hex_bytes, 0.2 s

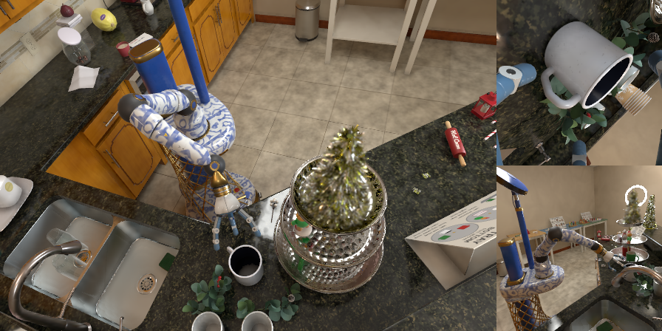R -157 997 424, 21 65 -73, 18 -76 -62, 128, tips 0 -55 146, 69 40 147, -69 40 147. Base. Camera 1110, -9 81 58, 99 12 0

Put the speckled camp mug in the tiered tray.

81E7F785B8008008001A4800800800800800800800800800800800800
